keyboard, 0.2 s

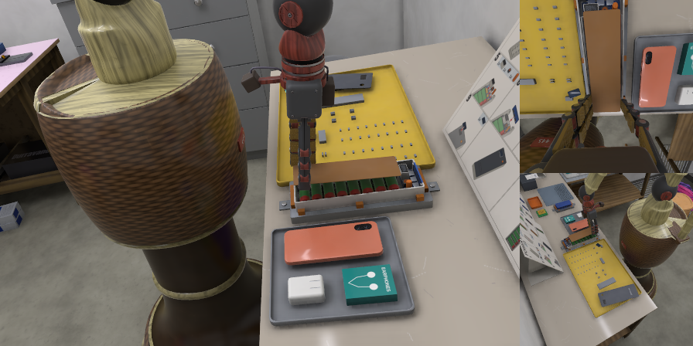R -15 470 653, -13 99 2, -4 2 -100, 57. Camera 1314, -11 58 81, 98 19 0

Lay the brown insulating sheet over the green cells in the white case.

> d2 f10 w1 x2
